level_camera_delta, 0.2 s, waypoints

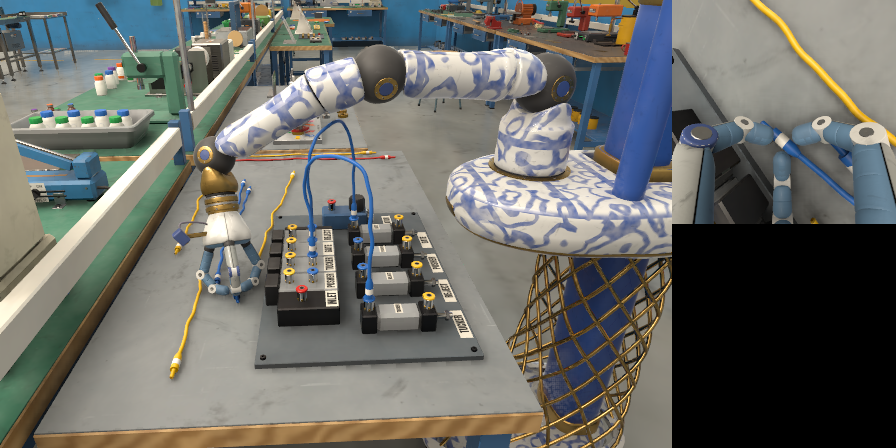R -185 505 727, 15 88 -45, -27 48 84, 22, tips 0 -20 132, 17 8 131, -17 8 131. Base. Camera 1309, 0 45 89, 100 1 0

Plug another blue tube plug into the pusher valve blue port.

R501504499500500500495t500504500i496500501m504500501 B500500500
